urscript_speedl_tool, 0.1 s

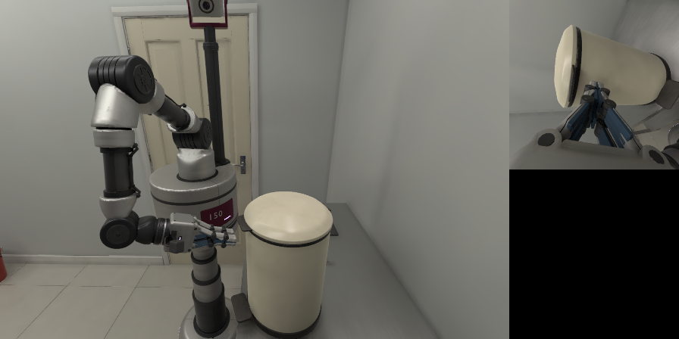R -78 395 506, 89 35 30, -33 94 -11, 0. Camera 1614, -1 37 93, 100 1 0

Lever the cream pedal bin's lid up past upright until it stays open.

speedl(in_tool([0.000, -0.054, 0.044, 0.00, 0.00, 0.00]), a=5)
rq_move(254)
